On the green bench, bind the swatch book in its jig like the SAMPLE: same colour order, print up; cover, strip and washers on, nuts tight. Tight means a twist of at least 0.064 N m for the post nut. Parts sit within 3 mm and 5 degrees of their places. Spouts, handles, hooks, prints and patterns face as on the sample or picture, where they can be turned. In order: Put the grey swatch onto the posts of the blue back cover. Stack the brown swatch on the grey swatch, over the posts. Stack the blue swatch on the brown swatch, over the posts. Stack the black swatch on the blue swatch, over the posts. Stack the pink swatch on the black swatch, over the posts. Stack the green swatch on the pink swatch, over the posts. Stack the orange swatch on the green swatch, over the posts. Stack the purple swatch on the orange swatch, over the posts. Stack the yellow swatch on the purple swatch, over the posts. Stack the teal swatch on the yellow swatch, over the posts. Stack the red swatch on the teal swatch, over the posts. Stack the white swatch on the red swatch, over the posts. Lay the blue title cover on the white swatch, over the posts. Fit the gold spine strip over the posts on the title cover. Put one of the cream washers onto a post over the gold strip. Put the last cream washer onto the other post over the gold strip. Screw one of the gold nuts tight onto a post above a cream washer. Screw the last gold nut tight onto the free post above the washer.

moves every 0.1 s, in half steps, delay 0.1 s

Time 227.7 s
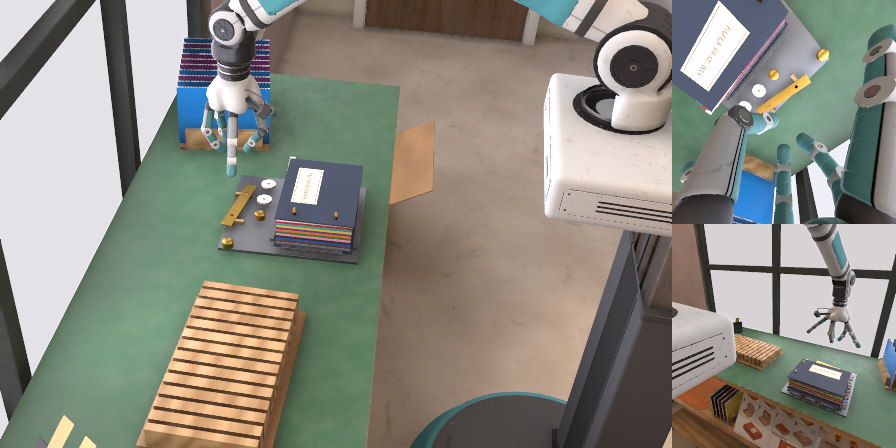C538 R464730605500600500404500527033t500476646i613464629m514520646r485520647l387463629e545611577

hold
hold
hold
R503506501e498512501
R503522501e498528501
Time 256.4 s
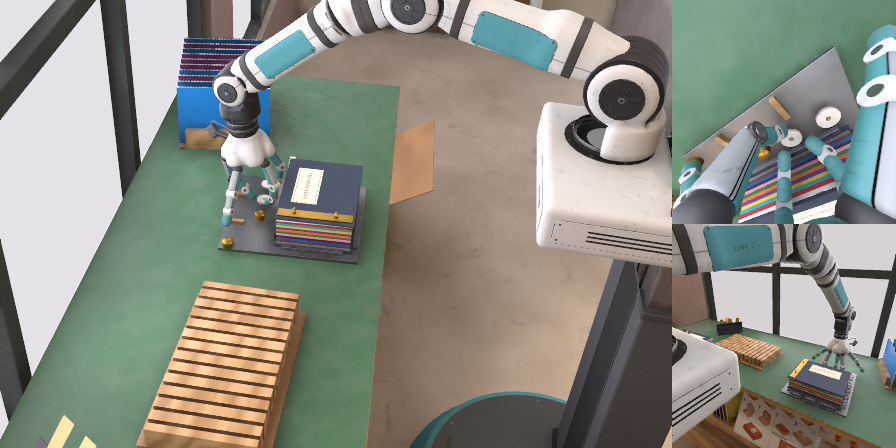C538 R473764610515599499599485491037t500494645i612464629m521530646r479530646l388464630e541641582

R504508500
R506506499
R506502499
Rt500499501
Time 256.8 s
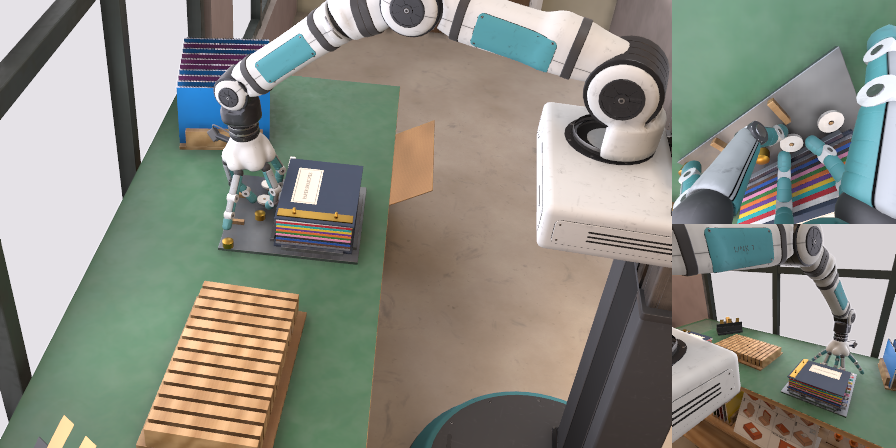C538 R474765610514599499599486491037t500494645i612464629m521530646r479530646l388464630e541642582

Rt500498501
Rt500497502
Rm498497501r502497501
Rt500496503
Rt500495503
Rm498497501r502497501
Rm498497501r502497501
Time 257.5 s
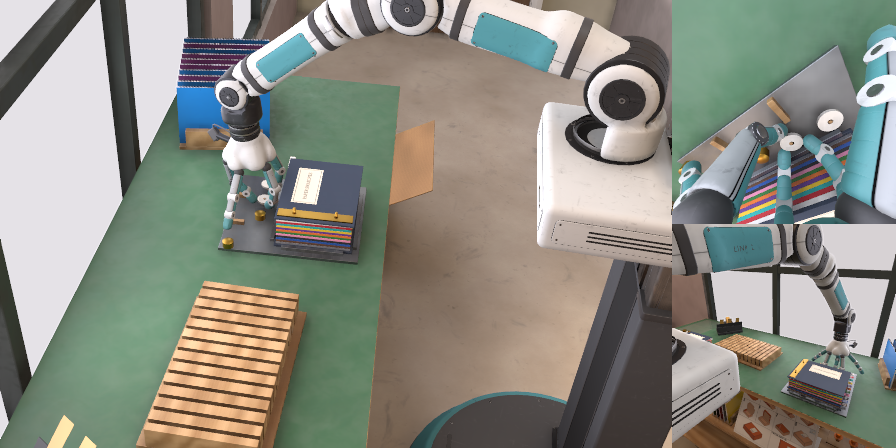C538 R474765610514599499599486491032t500494646i612464629m519527647r481527647l388464630e541641582

Rt500494502m498497500r502497500
Rt500494501m497496499r503496499
Rt500495501m496495499r503495499
Rt500496501r503496499
Rt500497502m497497499r503498499
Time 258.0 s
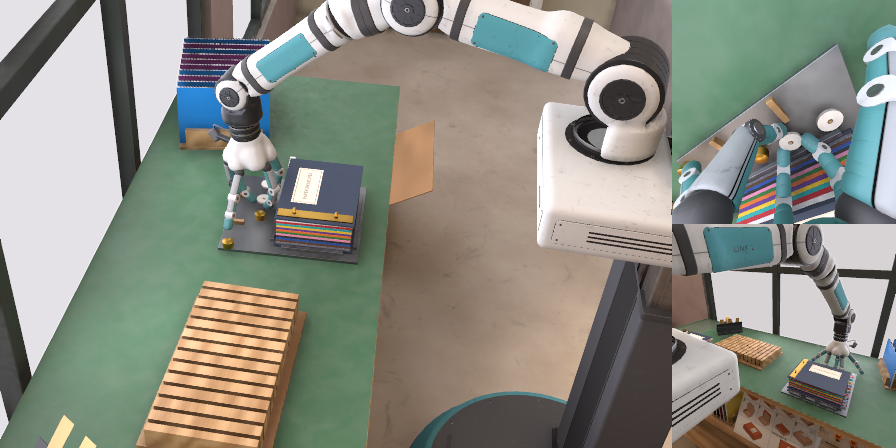C538 R474765610514599499599485491029t500492645i612464629m518524648r482523648l388464630e541642582

Rt500501501m497498499
Rt500506499
hold
hold
R504498500
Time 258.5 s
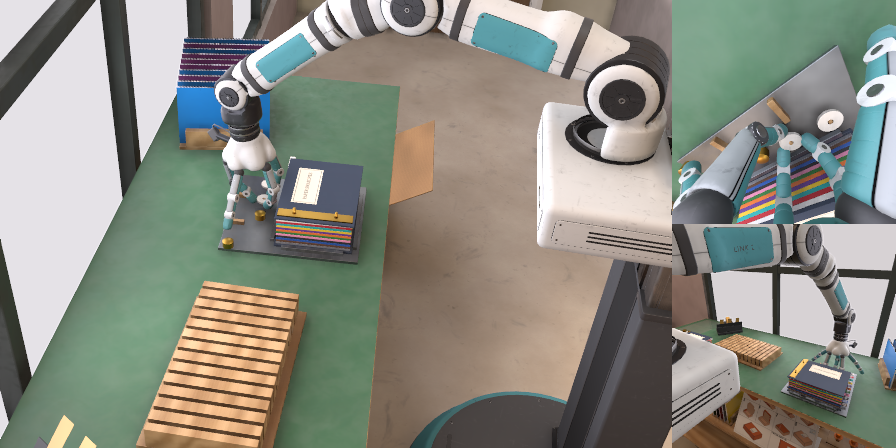C538 R474765610514599499599486491028t500494646i612464629m518524648r482524648l388464630e541642582

R504494500
R504486498
R502476499t500499500
R501468497t500498499
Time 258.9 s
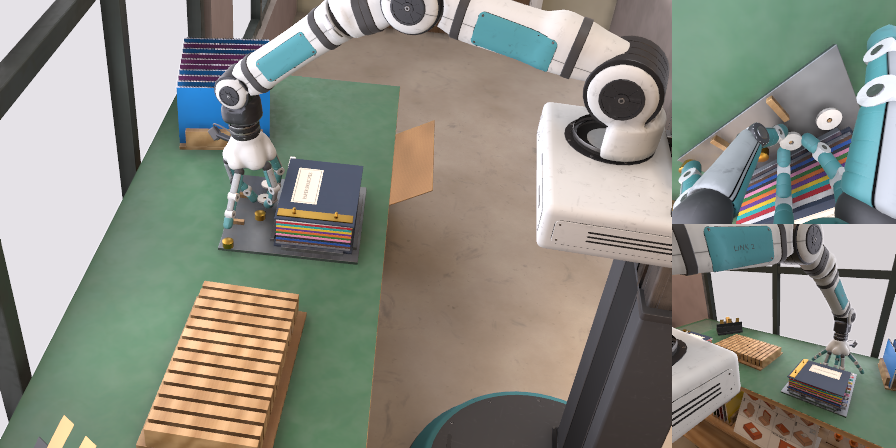C538 R474764610514599499599485491028t500494646i612464629m518525648r482524648l388464630e541640582

R501460497t500497499
R510452489498498501500
R519442479499496503500r503499499
R537438464501496502500t500502500m497499499
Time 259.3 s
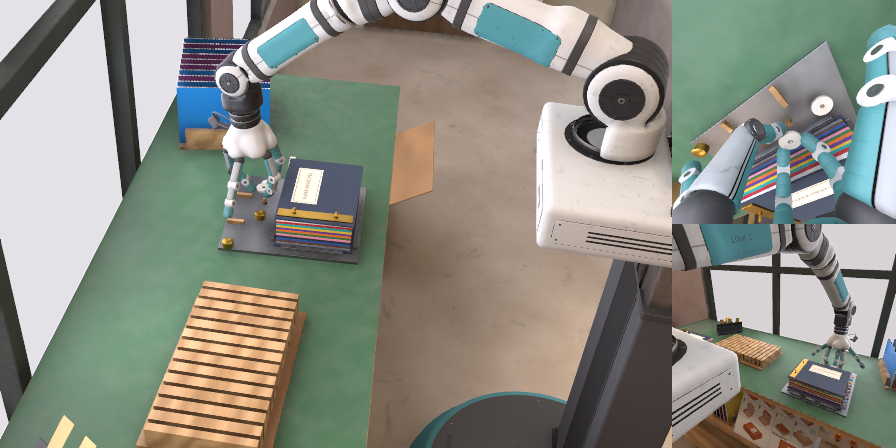C538 R475756609514599498599486492029t500491646i612464629m518523648r482523648l388464630e543633581

R551440451501496502500
R563450444499496503500
R570458441498494501500
R574468439500494500500
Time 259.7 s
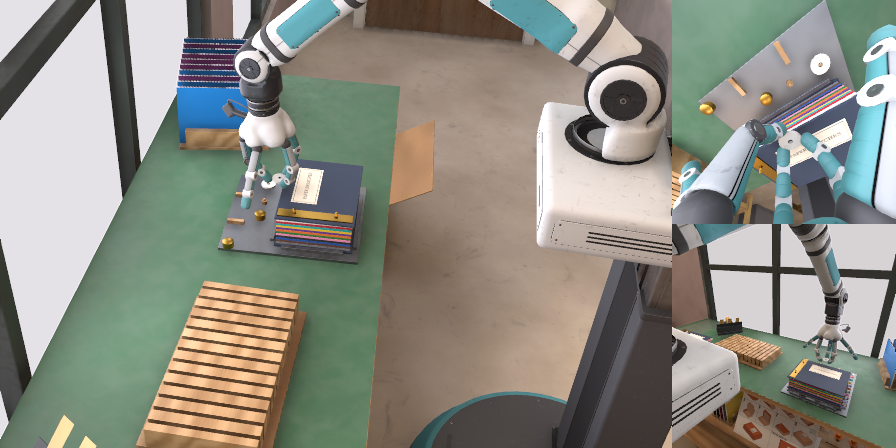C538 R485744599512599499599488495029t500491646i612464629m518523648r482523647l388464630e550614575

R573476437501494502500
R572482440499494503500
R566488447498496501500
R555496456498496501500
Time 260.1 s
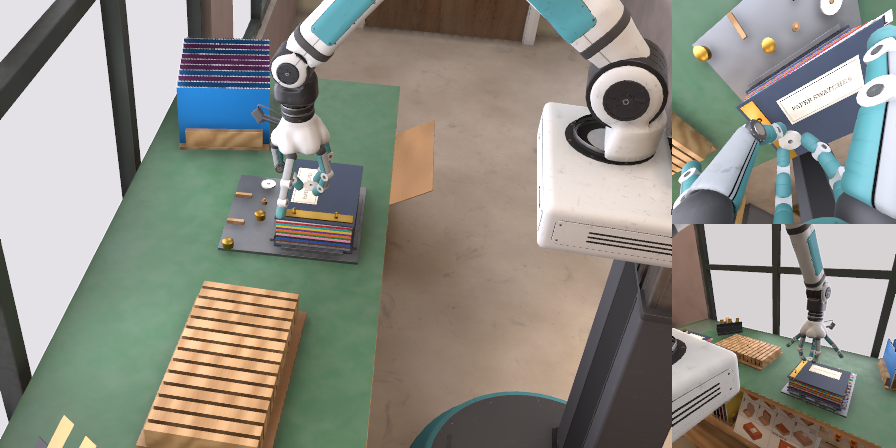C538 R500738586510600500600490500029t500492646i612464629m518523648r482523647l388464630e558599568

R544502465500496500500
R530506478
R517508488498498501500
R507504497
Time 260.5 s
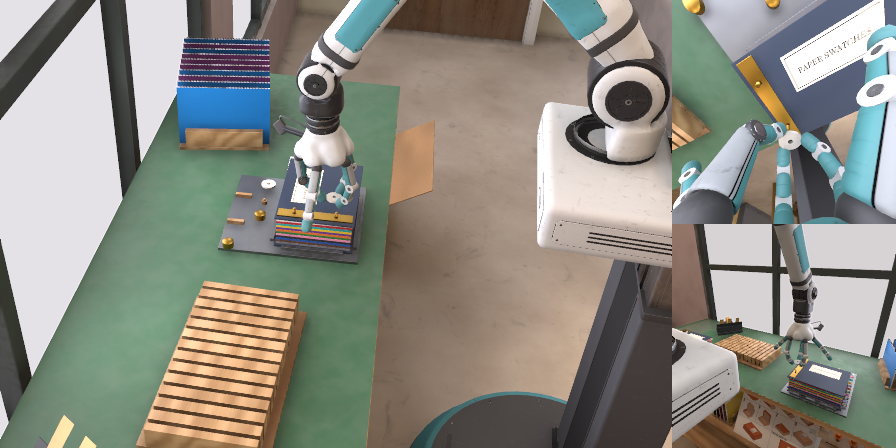C538 R510739578510600500600490502029t500492646i612464629m518523648r482523647l388464630e562594564

R504500500
hold
hold
R503510501503500497500
R504520500504500494500
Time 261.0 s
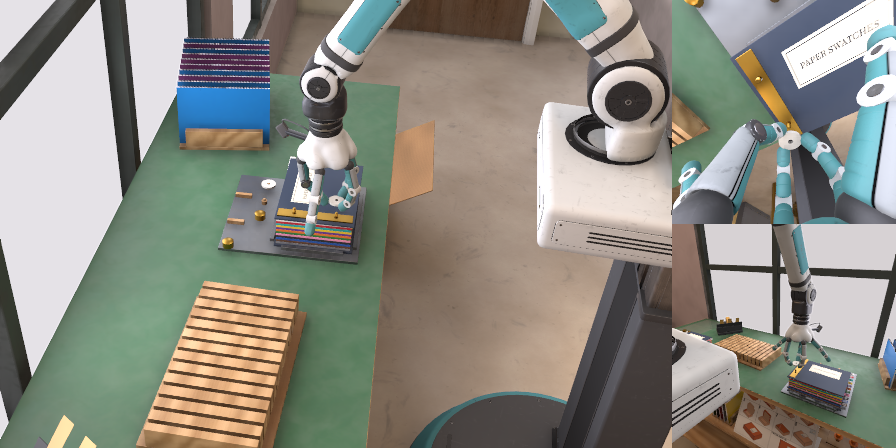C538 R510740577509600500600491503029t500492646i612464629m518523648r482523647l388464630e562594564

R504524500
R503522501
R503514501
R503508501
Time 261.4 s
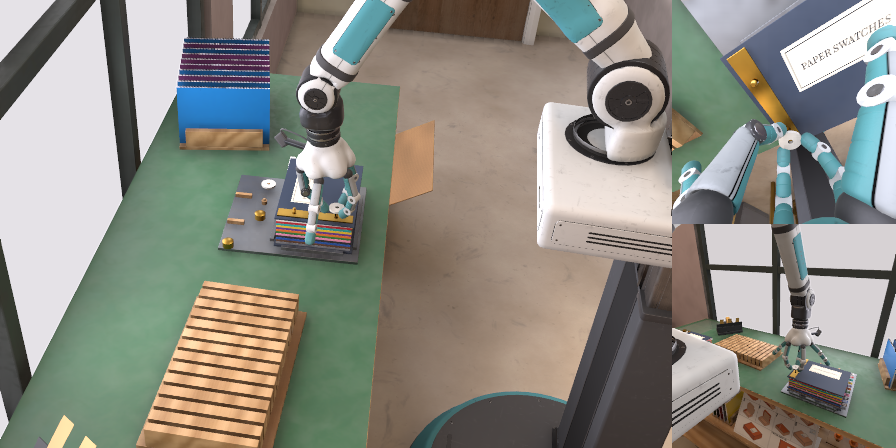C538 R511744577512599501599488503029t500492646i612464629m518523648r482523647l388464630e559598564

R501506502
R501506502
R503506501
R503506501
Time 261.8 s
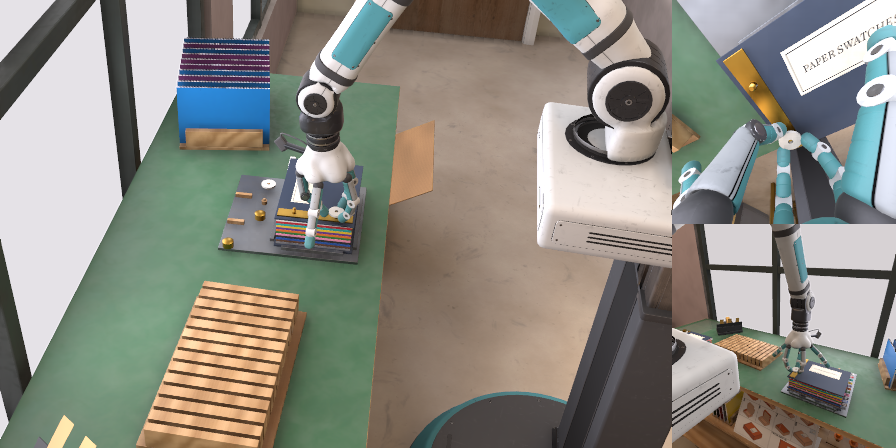C538 R511746577512599501599488503029t500492646i612464629m518523648r482523647l388464630e558599564

hold
Rt500503499
Rt500504499
Rt500505499
Rm503504500r498503499
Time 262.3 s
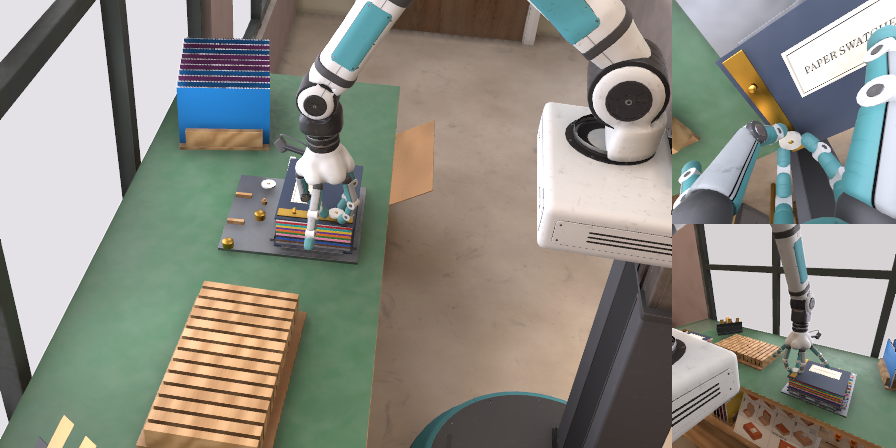C538 R510747577512599501599488503028t500493646i612464629m518524648r482524648l388464630e557599565

Rt500503499m503503499
Rt500501499r498503499
Rt500499499m502502500r497504500
Rt500497500m500501501r498503501
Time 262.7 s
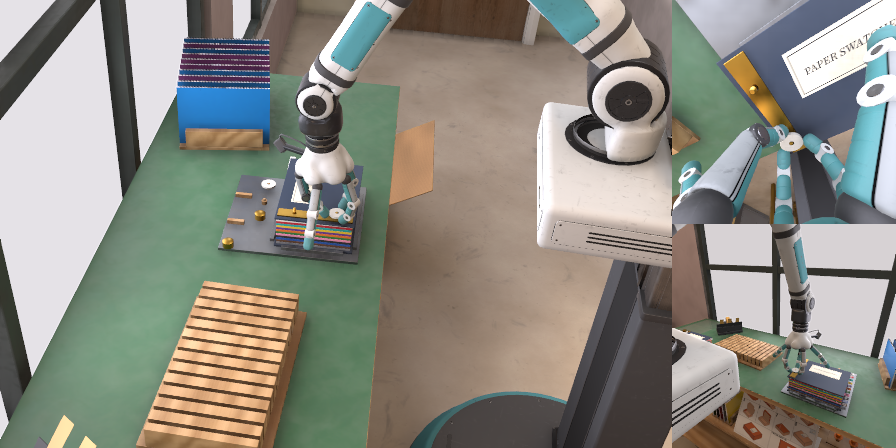C538 R510747577511599501599488503032t500495646i612464629m521527648r480526647l388464630e557599564

Rt500496500m500500501
Rt500496501r500500501
Rt500496502
Rt500499501
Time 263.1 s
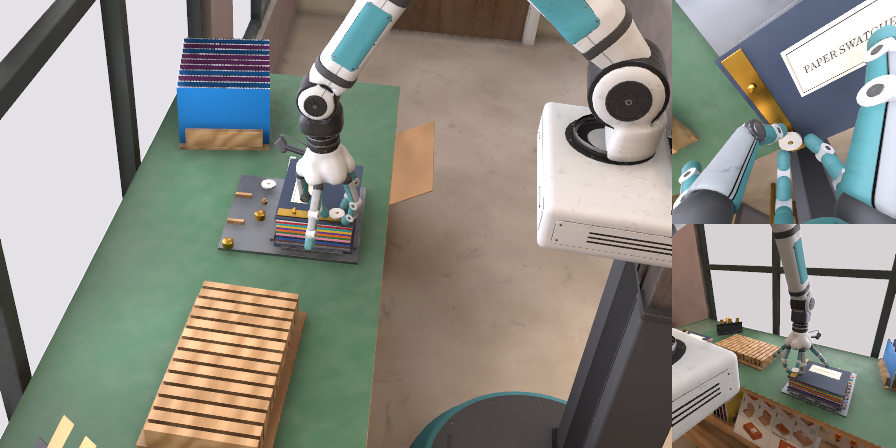C538 R511747577512599501599488503037t500492645i612464629m521528648r478529648l388464630e557599565

Rt500504500
Rt500506499
Rt500506498
Rt500504499
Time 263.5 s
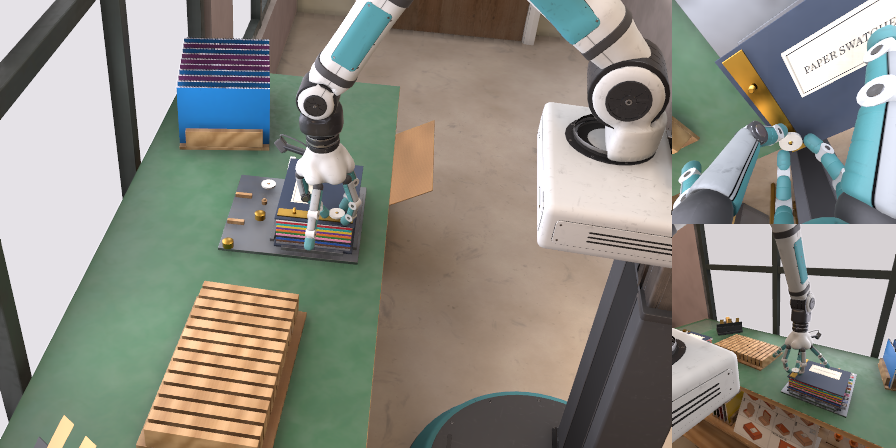C538 R510747577512599501599488503035t500494646i612464629m521528648r479529648l388464630e557599565

Rt500496499m501503499r498503499
Rt500496500
Rt500496500
Rt500496500m501502499r500501499
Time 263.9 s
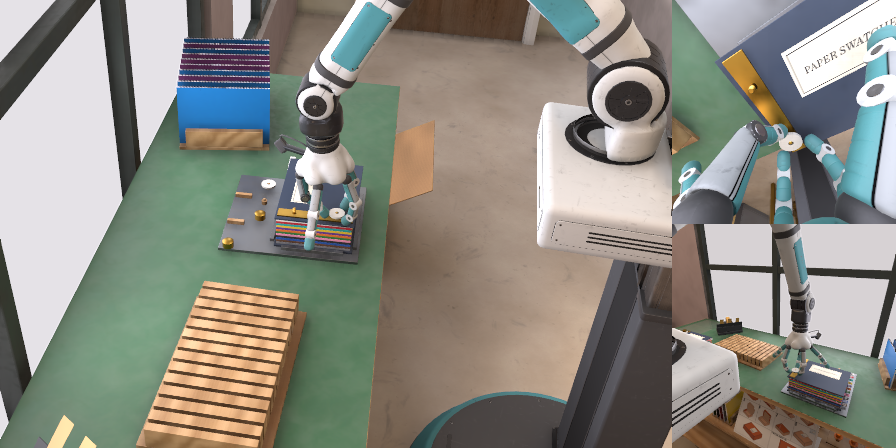C538 R511747577512599501599488503039t500493645i612464629m522530648r477531647l388464630e557599565

Rt500495500
Rt500495500
Rt500494502
Rt500494504
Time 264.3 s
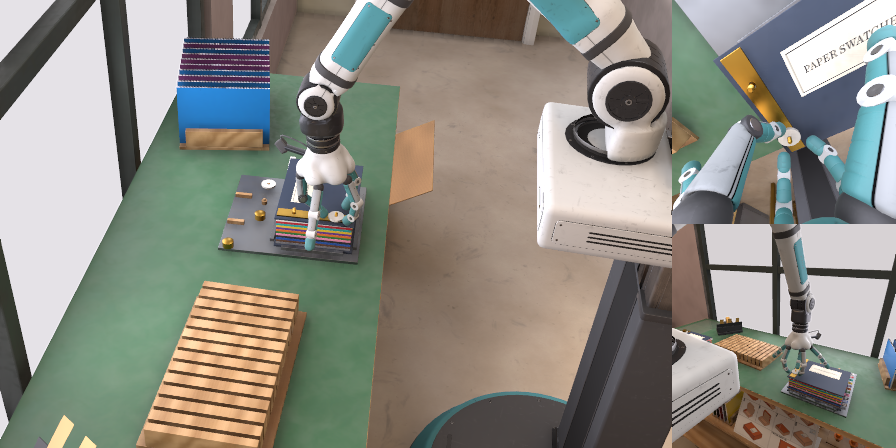C538 R511747577512599501599488503042t500489644i612464629m522531647r477531646l388464630e557599565

Rt500499502
Rt500503501
Rt500504500
Rt500504500
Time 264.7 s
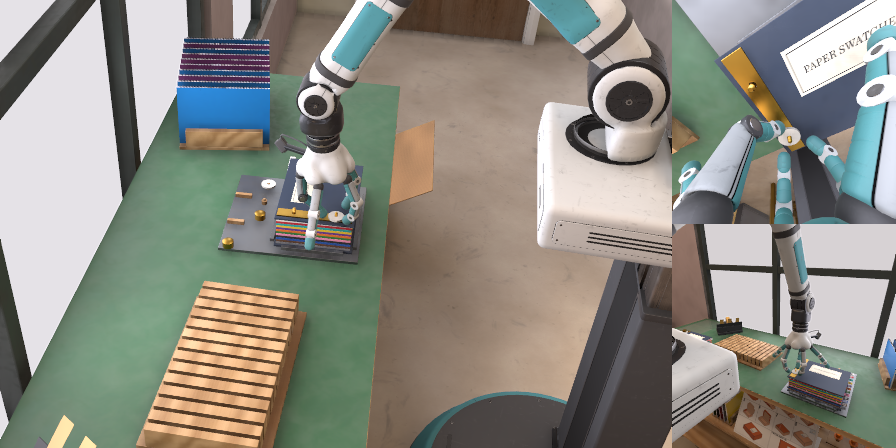C538 R511747577512599501599488503043t500489645i612464629m522531647r477531646l388464630e557599565

Rt500501501
Rt500498502
R501492502t500493502
R498484505t500495500
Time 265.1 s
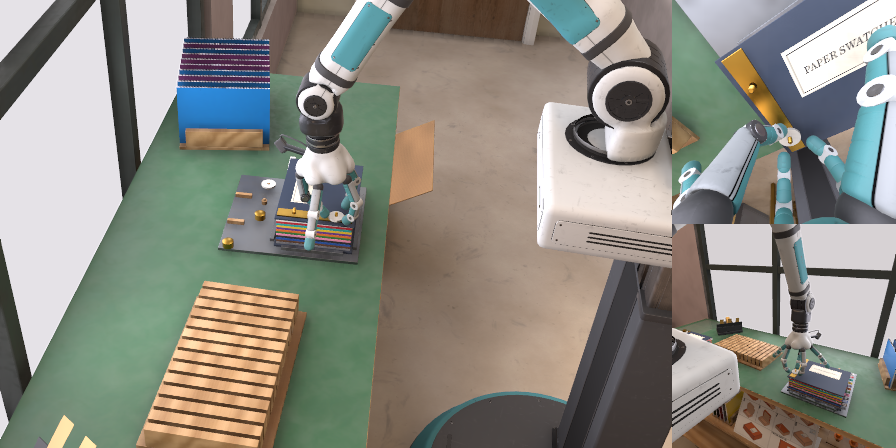C538 R511747577512599501599488503040t500493646i612464629m522531647r477531646l388464630e557599565

R488478518500502500500t500495500
R477476532500504500500
R462478547499504498500
R452486560499504498500
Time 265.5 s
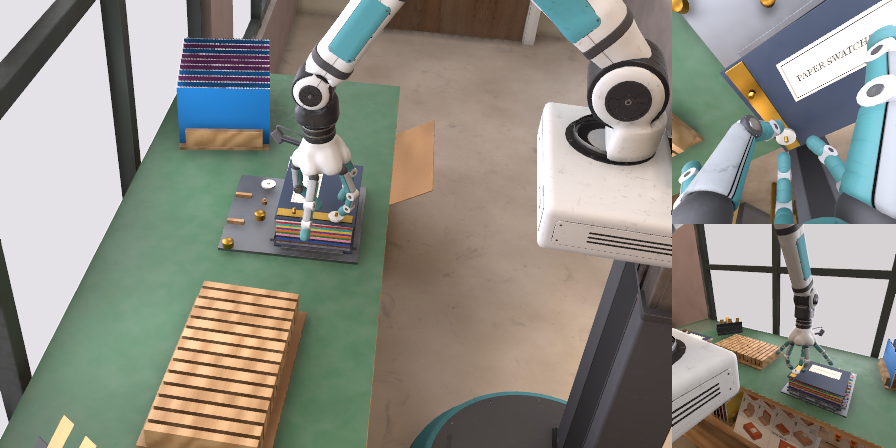C538 R508743581512599501599488501044t500487646i612464629m522531647r477531646l388464630e558599566

R445496573500504500500
R439502579500506500500
R437508580500506500500
R437516580500504500500
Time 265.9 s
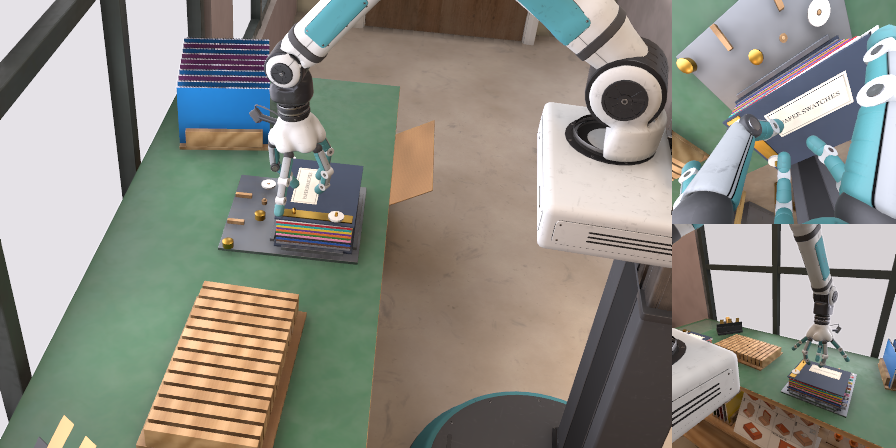C538 R496742596513599500599487498045t500486646i612464629m522531647r477531646l388464630e554606573

R439522579500504500500
R443526578500506500500
R450532570
R459536560503504501500
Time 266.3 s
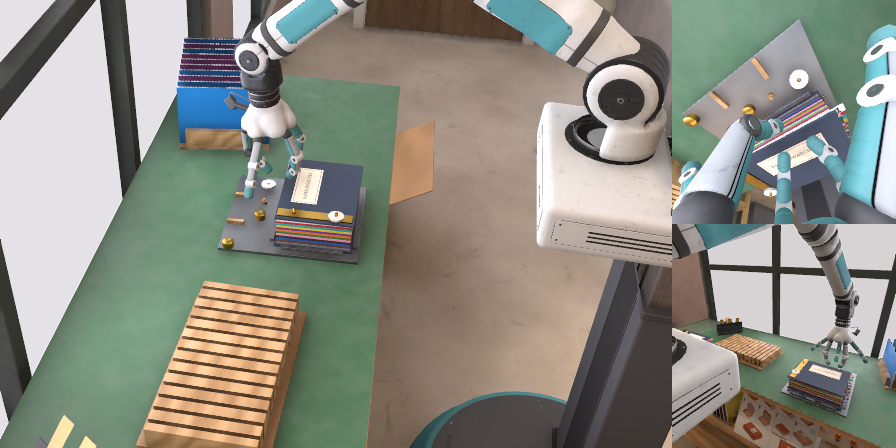C538 R482747613514599499599486494045t500486646i612464629m522531647r477531646l388464630e548623582

R472538545503504501500
R483536531500504500500
R494528516
R501520506
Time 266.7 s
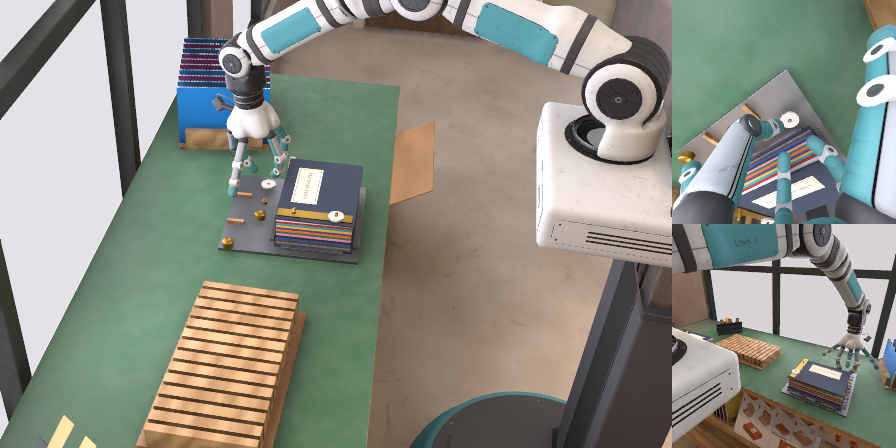C538 R475756624515599498598485491045t500486646i612464629m522531647r477531646l388464630e544641588

hold
R503502501
hold
hold
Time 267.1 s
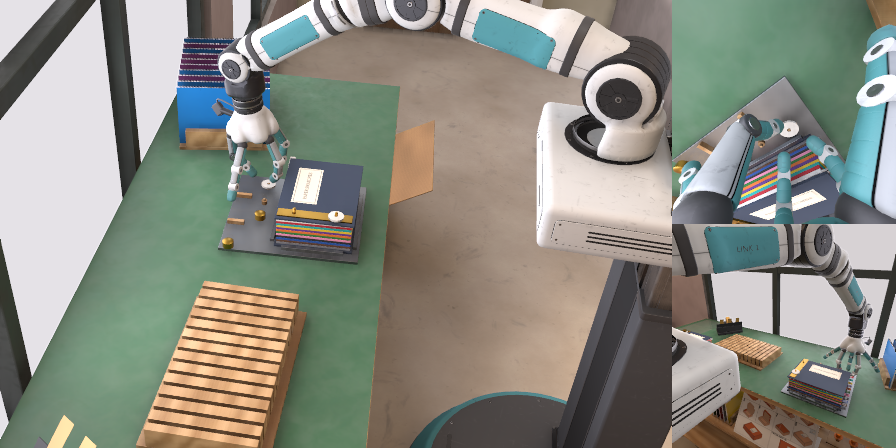C538 R475758624515599499598485491045t500486646i612464629m522531647r477531646l388464630e544642588

Rt500505500m499499500r501499501
hold
Rt500505499r501499500
Rt500504499
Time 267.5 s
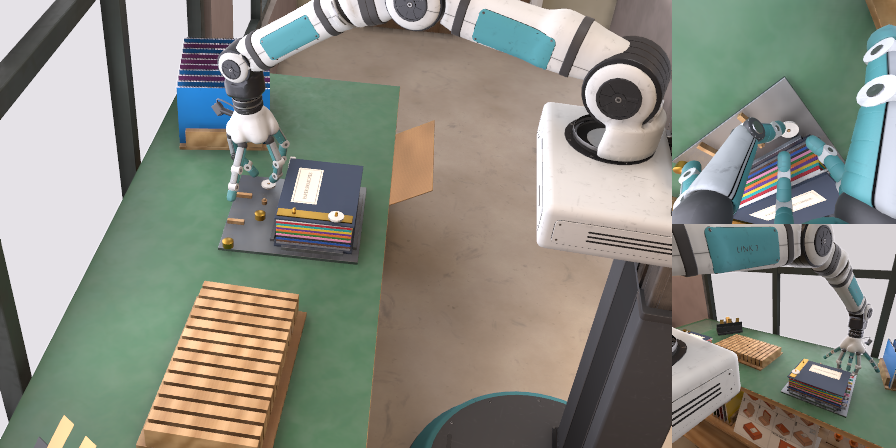C538 R475758624515599499599485491041t500490646i612464629m522530647r478531647l388464630e544642588

Rt500503499
hold
hold
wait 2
R504510498501500502500
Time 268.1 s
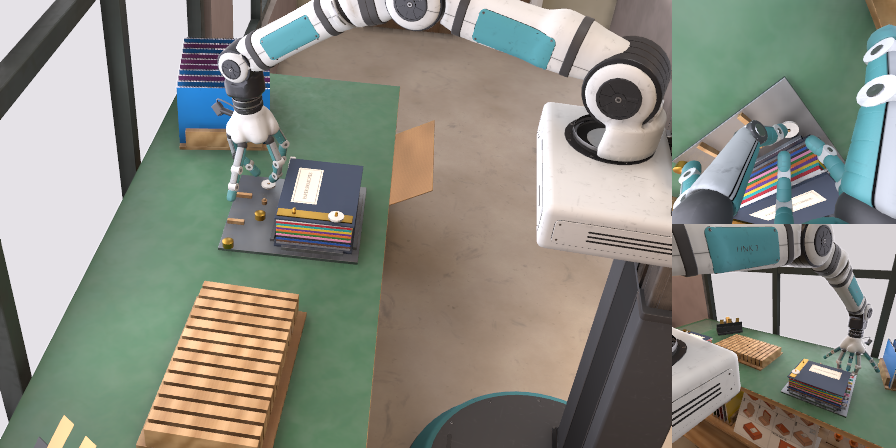C538 R475758624515599499599485491038t500494645i612464629m522530647r478530646l388464630e544642588

R503520497
R503522497
R502518499
R503516501
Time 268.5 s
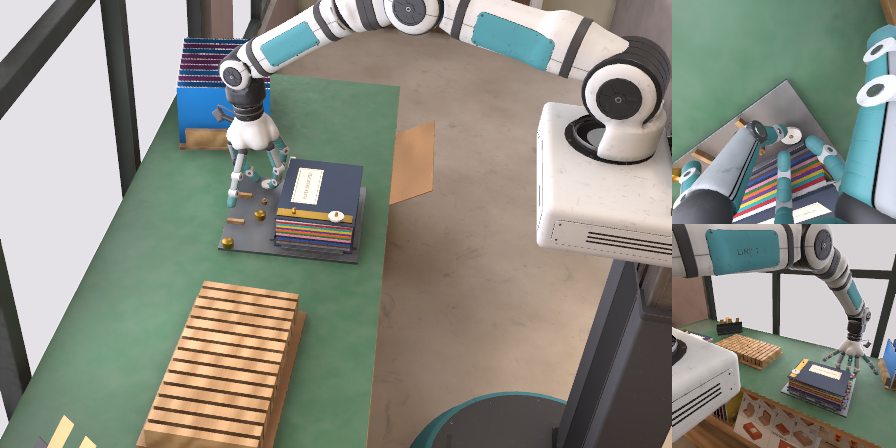C538 R475762624514599499599486491038t500494645i612464629m522530647r478530646l388464630e543644588

R503512501
R504508500
R506506499
R506502499
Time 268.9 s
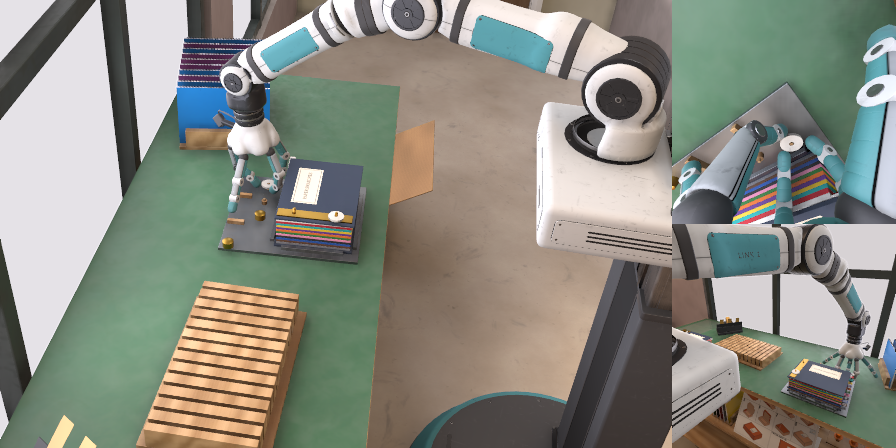C538 R475765624514599499599486491038t500494645i612464629m522530647r478530646l388464630e543646588

hold
Rt500500501
R504502498500502500500t500501501
hold
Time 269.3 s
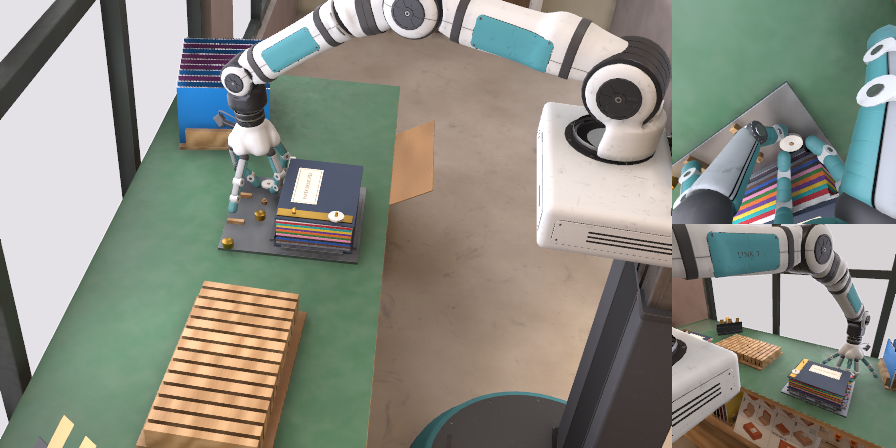C538 R475765624514599499599486490037t500494646i612464629m522530647r478530646l388464630e543646588

Rt500499501
Rt500497501m498497501r502497501
Rt500497500
Rt500496501
Rt500496501m498497501r502497501
Rt500495502m498496500r502497500
Rt500495503m497496500r503496500
Rt500498502m497495499r503496499
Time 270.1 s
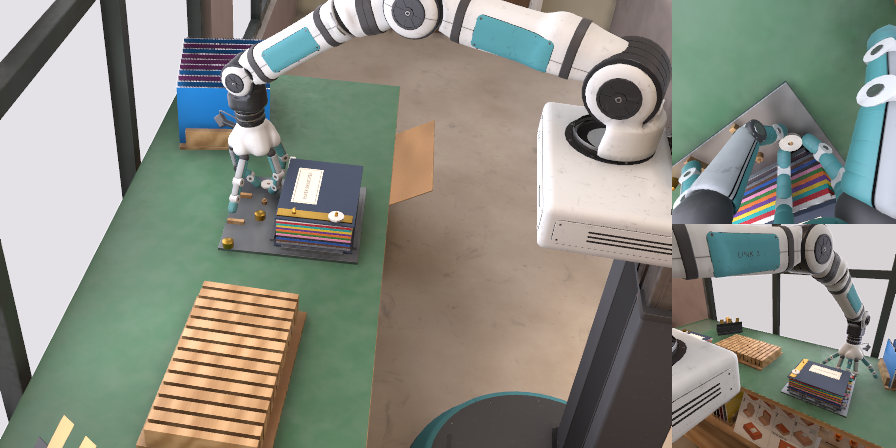C538 R475765624514599499599486490031t500493645i612464629m519526648r481526648l388464630e543646588

Rt500500501m496495498r503496499
Rt500501500r503495498
Rt500502500
Rr504496499
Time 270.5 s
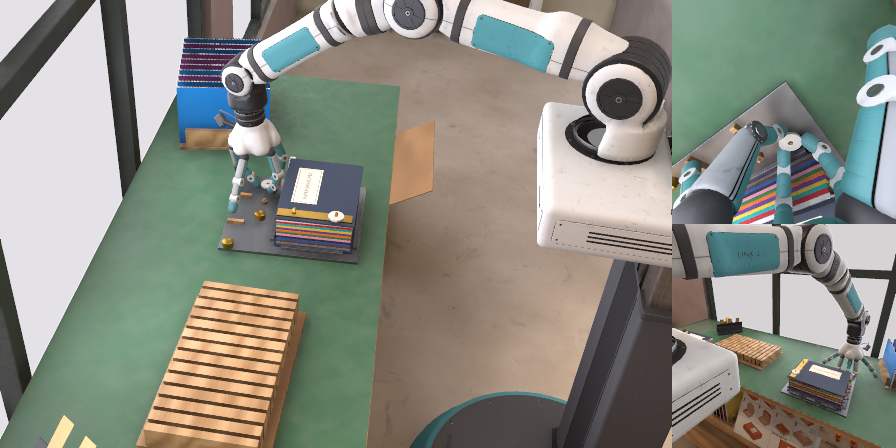C538 R475765624514599499599486490029t500493646i612464629m518524648r482524648l388464630e543646588

hold
Rt500500501
R504502498
R504498498
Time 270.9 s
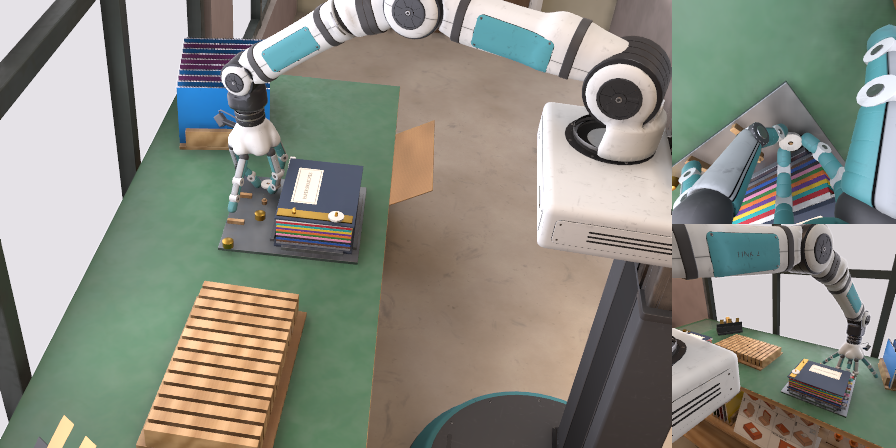C538 R475765624513599499599487490029t500494646i612464629m519524648r482525649l388464630e543646588

R504494498
R504488498
R502478499t500499498
R499470498500498500500t500497499
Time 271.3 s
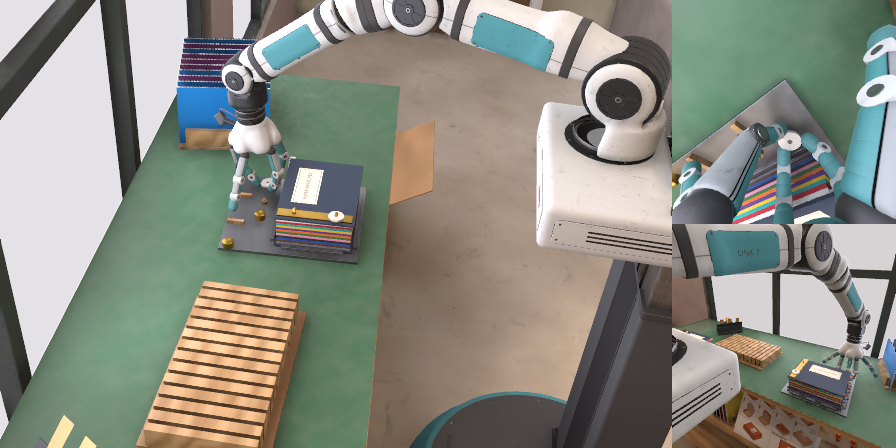C538 R475763624514599499599486490029t500492648i612464629m518523648r482524648l388464630e543645588

R499466492t500497499m496498499
R502458479499498503500t500501498r504498499
R508452464499496503500t500505497
R516450447501494502500t500507498
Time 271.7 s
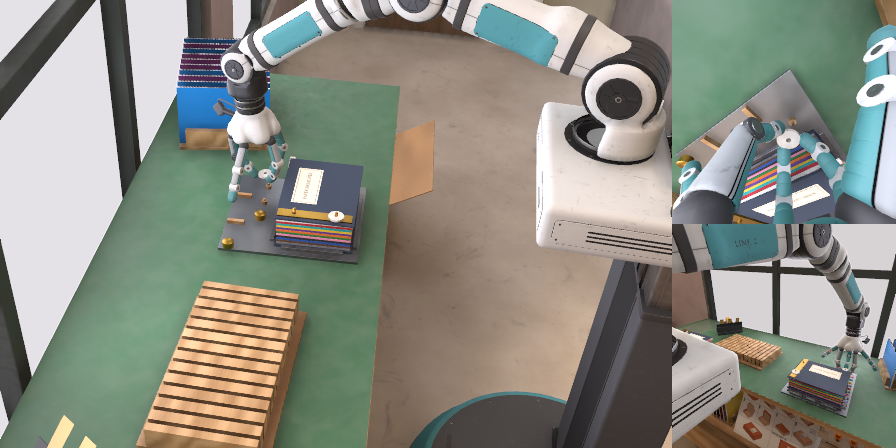C538 R475756621513599499599487492028t500489646i612464629m517523647r484522648l388464630e544638587

R523454433501494502500
R528458424
R530462419498494501500
R533468416498494501500t500506498
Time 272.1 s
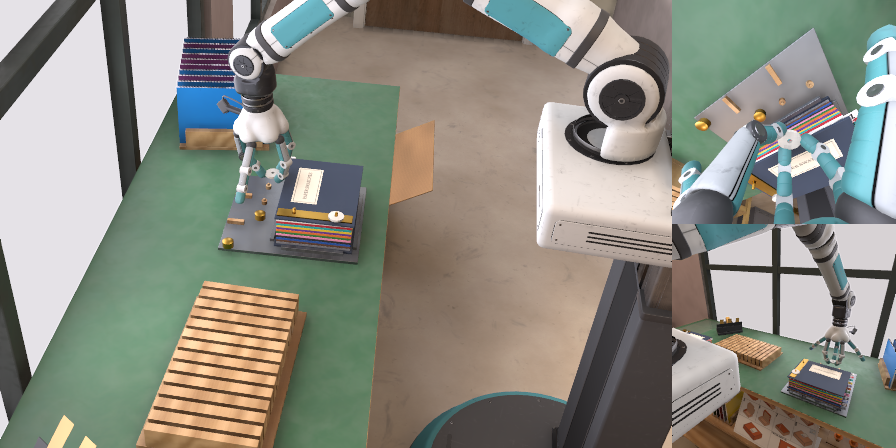C538 R480746606511599500599489495028t500492647i612464629m517524648r484524648l388464630e547622579

R533472417499494503500t500507497
R532478425499494503500t500508496
R531482432t500508495
R525486443500496500500t500507495
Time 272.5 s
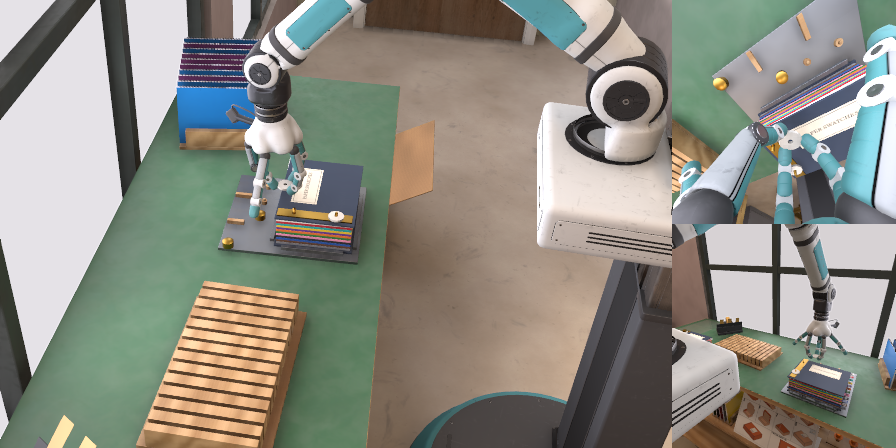C538 R487741588509600500600491500028t500493646i612464629m517525648r484524649l388464630e551609570

R519490454501496502500
R515496469498496501500
R510498483498496501500
R506500493
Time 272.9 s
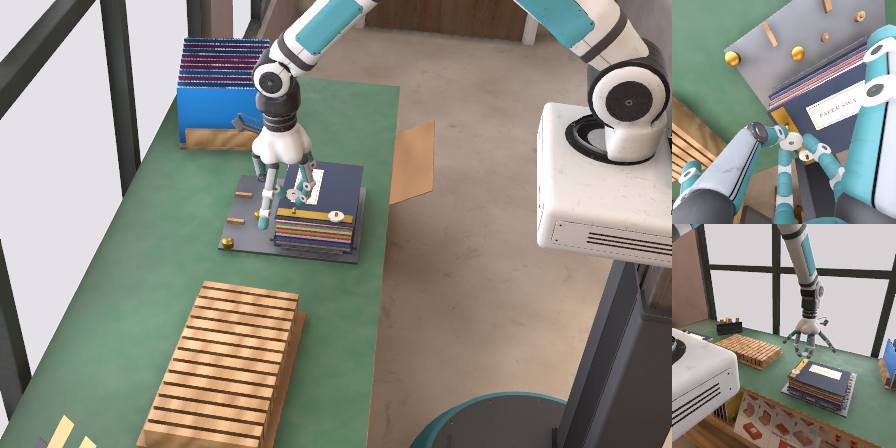C538 R490739579509600500600491503028t500495645i612464629m518526648r483525649l388464630e554604565

hold
R503498501
hold
R503500501
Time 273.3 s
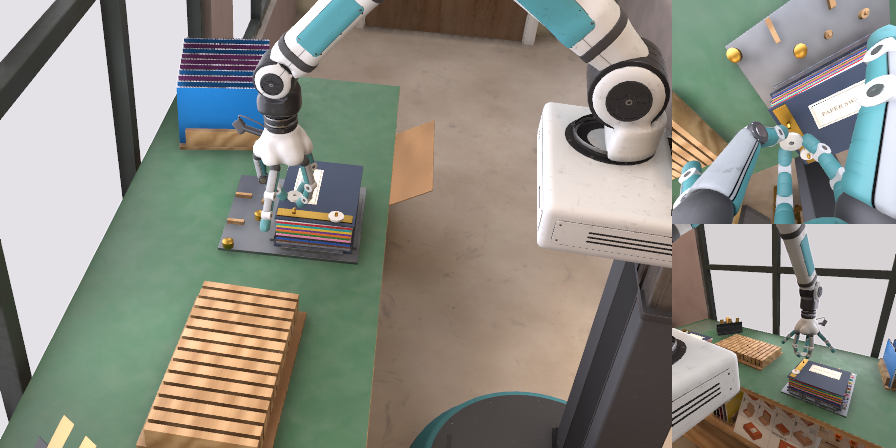C538 R490740579509600500600491504028t500495645i612464629m518526649r483525649l388464630e554603564

R501510502497500493500
R499520503494500487500
R499524503
R503522501
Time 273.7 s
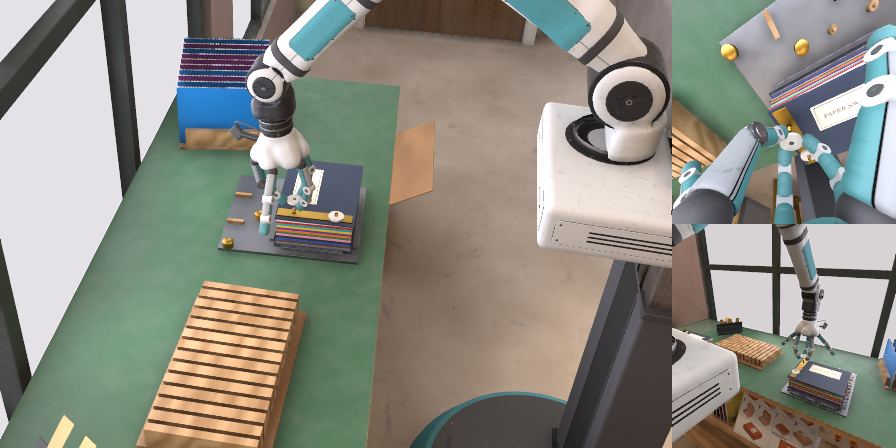C538 R490743579514599498599486504028t500495645i612464629m518526649r483525649l388464630e552607565

R504516500500500500500
R504510500
R501506502
R501504502
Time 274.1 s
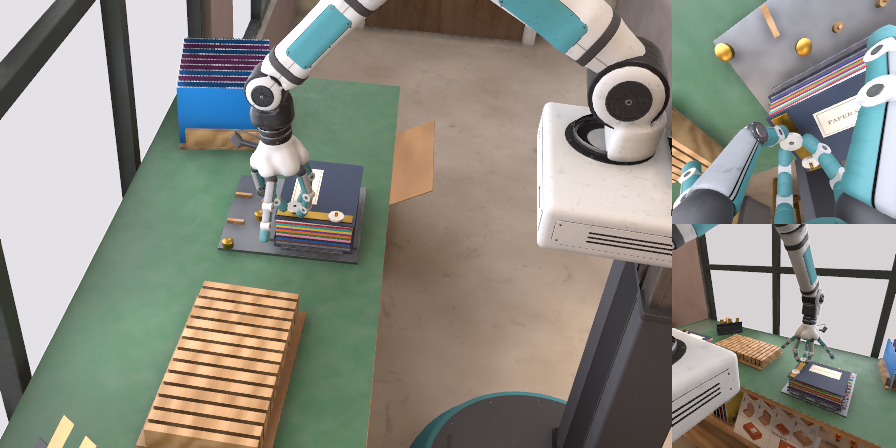C538 R490746579515599498599485504028t500495645i612464629m518526649r483525649l388464630e550610566

R503506501
R503506501
hold
Rt500498502
